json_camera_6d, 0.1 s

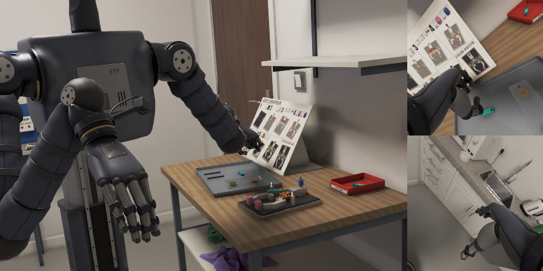R -113 137 676, 9 97 21, 60 11 -79, 96, tips 15 -12 123, 21 106 124, 4 106 125, -13 107 122, -28 104 102. L 188 79 1681, 9 97 21, -94 15 -31, 14, tips 17 -26 107, 17 -68 108, 6 -43 74, -10 -40 66, -22 -39 59. Base. Camera 524, -9 -97 -20
{"right": {"position": [-0.113, 0.137, 0.676], "rotation": [0.797, -0.194, 0.572, 0.598, 0.113, -0.794], "gripper": 0.096, "thumb": [0.015, -0.012, 0.123], "index": [0.021, 0.106, 0.124], "middle": [0.004, 0.106, 0.125], "ring": [-0.013, 0.107, 0.122], "little": [-0.028, 0.104, 0.102]}, "left": {"position": [0.188, 0.079, 1.681], "rotation": [0.331, 0.168, -0.928, -0.939, 0.154, -0.307], "gripper": 0.014, "thumb": [0.017, -0.026, 0.107], "index": [0.017, -0.068, 0.108], "middle": [0.006, -0.043, 0.074], "ring": [-0.010, -0.040, 0.066], "little": [-0.022, -0.039, 0.059]}, "base": [0.000, 0.000, 0.000]}

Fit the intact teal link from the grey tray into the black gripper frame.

{"right": {"position": [-0.114, 0.137, 0.676], "rotation": [0.797, -0.194, 0.572, 0.597, 0.112, -0.794], "gripper": 0.096, "thumb": [0.015, -0.012, 0.123], "index": [0.021, 0.106, 0.124], "middle": [0.004, 0.106, 0.125], "ring": [-0.013, 0.107, 0.122], "little": [-0.028, 0.104, 0.102]}, "left": {"position": [0.157, 0.087, 1.705], "rotation": [0.269, 0.177, -0.947, -0.959, 0.143, -0.245], "gripper": 0.014, "thumb": [0.017, -0.027, 0.107], "index": [0.017, -0.067, 0.108], "middle": [0.006, -0.044, 0.074], "ring": [-0.010, -0.040, 0.066], "little": [-0.022, -0.039, 0.059]}, "base": [0.000, 0.000, 0.000]}
